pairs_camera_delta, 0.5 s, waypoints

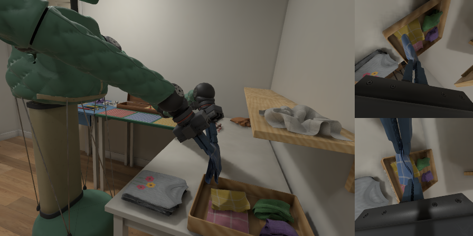R 102 102 602, 60 79 16, 76 -49 -43, 3. L 128 82 680, 9 88 -46, 55 -43 -72, 8. Base. Camera 1213, 8 -96 -25

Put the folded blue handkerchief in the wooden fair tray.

R: position x=+24 y=+38 z=-107 rotation rx=-0.2 ry=+0.1 rz=+0.1 grip=-3 | L: position x=+25 y=+38 z=-106 rotation rx=-0.1 ry=-0.2 rz=-0.1 grip=-2 | base forward=+0 left=+0 turn_left=+0.0
